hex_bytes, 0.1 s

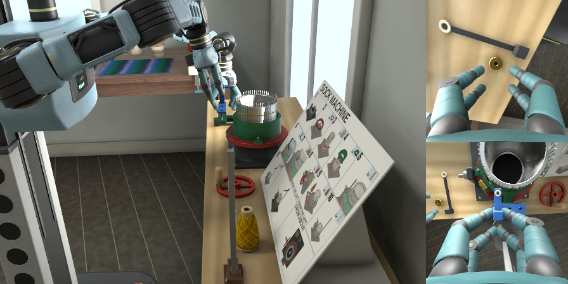R -9 375 1148, 23 97 -2, -4 -1 -100, 7, tips 19 -11 129, 19 12 131, -19 5 130, -19 -4 130. L 19 511 1396, 0 100 0, -96 0 -28, 40, tips 19 28 131, 19 -28 131, -19 -28 131, -19 28 131. Base. Camera 1321, -2 42 91, 100 4 0

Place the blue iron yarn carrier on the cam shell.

7FE80381B7DD8057F8FFF800800800800800800800800800800800800800800800800800800A57800800800800800800800800800800800800800800800
